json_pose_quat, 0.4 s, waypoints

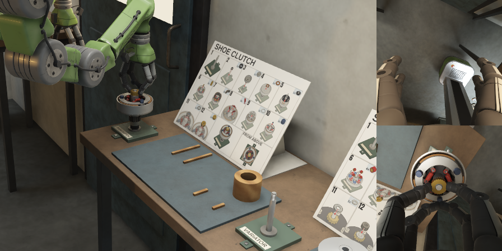R 515 54 145, 0 3 -100, -50 87 2, 20, tips 18 -18 145, 18 18 146, -18 5 141, -18 -4 141. L 442 438 168, 0 0 -100, 34 -94 0, 126, tips 18 74 147, 18 -74 147, -18 -74 147, -18 74 147. Base. Camera -272 -1279 762, 54 73 -43, 82 -57 5
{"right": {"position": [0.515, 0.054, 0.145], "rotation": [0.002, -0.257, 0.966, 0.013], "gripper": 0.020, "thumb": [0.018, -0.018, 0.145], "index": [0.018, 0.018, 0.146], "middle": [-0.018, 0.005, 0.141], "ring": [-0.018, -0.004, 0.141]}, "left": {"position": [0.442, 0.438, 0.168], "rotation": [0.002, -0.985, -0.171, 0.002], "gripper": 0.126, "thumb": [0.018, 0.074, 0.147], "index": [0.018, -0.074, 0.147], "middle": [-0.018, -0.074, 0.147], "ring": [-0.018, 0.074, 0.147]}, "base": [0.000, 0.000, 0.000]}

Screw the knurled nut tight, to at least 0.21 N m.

{"right": {"position": [0.518, 0.043, 0.146], "rotation": [0.003, 0.048, 0.999, 0.008], "gripper": 0.005, "thumb": [0.019, 0.023, 0.118], "index": [0.018, -0.037, 0.101], "middle": [-0.018, -0.035, 0.106], "ring": [-0.018, 0.035, 0.106]}}
